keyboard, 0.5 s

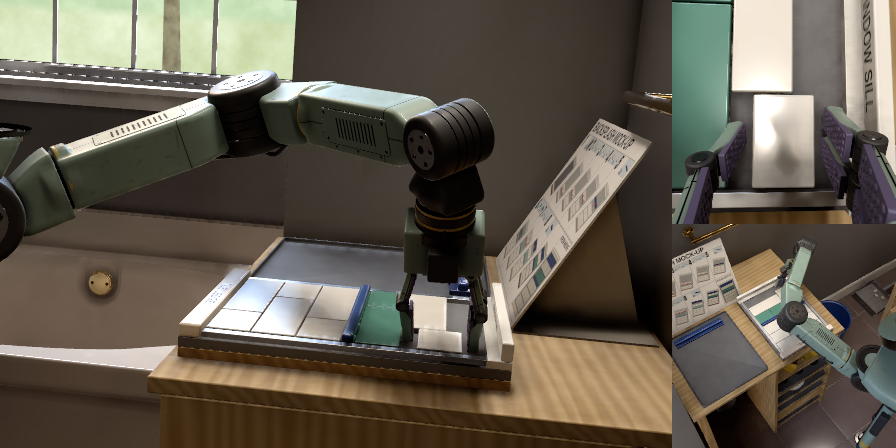R 140 310 1020, 9 91 40, 99 -5 -12, 61. Base. Camera 360, 1 19 98, 100 -7 0

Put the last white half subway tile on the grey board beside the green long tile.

> a12 r5 w8 j4
